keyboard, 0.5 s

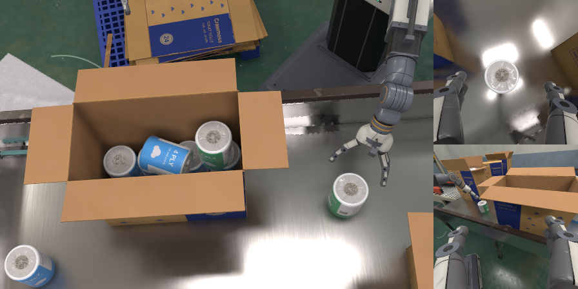R -262 1113 932, 42 40 -81, -89 3 -45, 126, tips 0 -75 146, 12 74 147, -12 74 147. L 298 1359 508, -27 86 -44, -90 -7 42, 126, tips 0 76 145, 12 -74 147, -12 -74 146. Camera 1580, -7 91 40, 100 7 0

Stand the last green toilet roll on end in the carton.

L> d1 f35 s10 k1 q1
